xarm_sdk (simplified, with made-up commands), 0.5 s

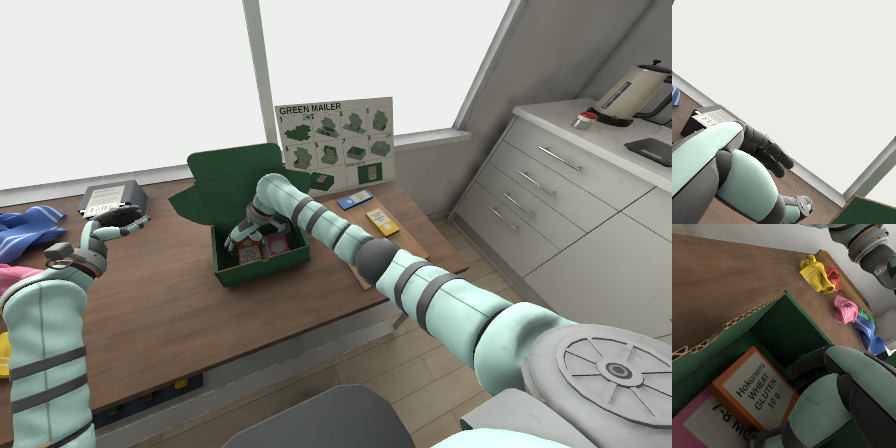R 571 30 786, 0 0 -100, -2 100 0, 52, tips 13 8 104, 18 72 105, 3 73 105. L 629 224 930, 55 -82 -14, -83 -56 0, 30, tips 13 -18 104, 17 -61 105, 3 -61 105. Base. Head -22 39. Camera 168 -31 1314, 59 -29 -75, -36 -93 7
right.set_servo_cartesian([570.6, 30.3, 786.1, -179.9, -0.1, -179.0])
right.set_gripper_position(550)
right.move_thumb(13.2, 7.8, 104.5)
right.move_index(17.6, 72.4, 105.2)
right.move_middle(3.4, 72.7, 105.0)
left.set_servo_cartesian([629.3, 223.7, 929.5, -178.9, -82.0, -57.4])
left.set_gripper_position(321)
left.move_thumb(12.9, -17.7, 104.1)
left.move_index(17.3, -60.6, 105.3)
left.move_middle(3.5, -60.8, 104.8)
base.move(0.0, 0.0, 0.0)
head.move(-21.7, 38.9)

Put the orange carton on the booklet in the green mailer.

right.set_servo_cartesian([570.2, 29.6, 786.1, -179.9, -0.1, -179.0])
right.set_gripper_position(575)
right.move_thumb(13.1, 6.2, 104.6)
right.move_index(17.6, 74.2, 105.2)
right.move_middle(3.4, 74.4, 105.1)
left.set_servo_cartesian([629.2, 223.5, 929.6, -178.6, -82.0, -57.7])
left.set_gripper_position(320)
left.move_thumb(13.0, -17.5, 104.1)
left.move_index(17.3, -60.6, 104.8)
left.move_middle(3.5, -61.5, 104.8)
base.move(0.1, -0.1, 0.0)
